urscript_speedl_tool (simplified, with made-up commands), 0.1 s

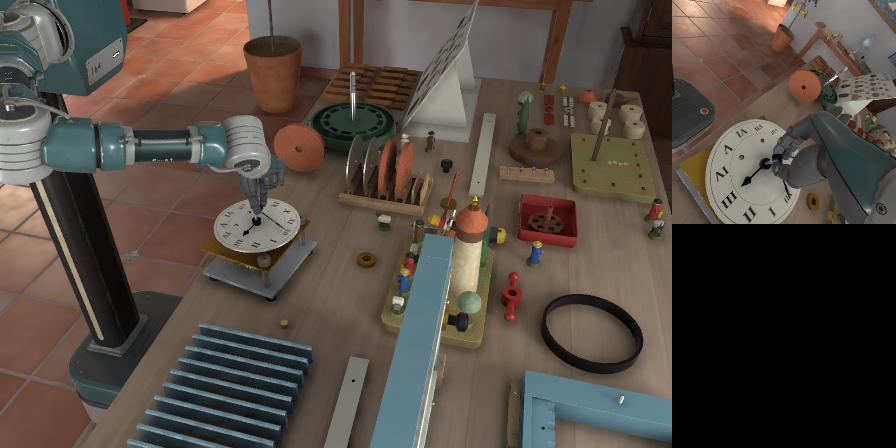R -164 666 914, 0 100 1, 7 -1 100, 8, tips 15 34 125, 23 57 126, 7 56 125, -10 43 56, -22 42 51. Base. Camera 1622, -1 62 79, 100 2 0

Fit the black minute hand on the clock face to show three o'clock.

speedl(in_tool([0.014, 0.006, -0.002, 0.00, 0.00, 0.00]), a=5)
rq_move(255)
set_thumb([0.000, 0.000, 0.000])
set_index([0.000, 0.000, 0.000])
set_middle([0.000, 0.000, 0.000])
set_ring([0.000, 0.000, 0.000])
set_little([0.000, 0.000, 0.000])
set_base([0.000, 0.000, 0.00])
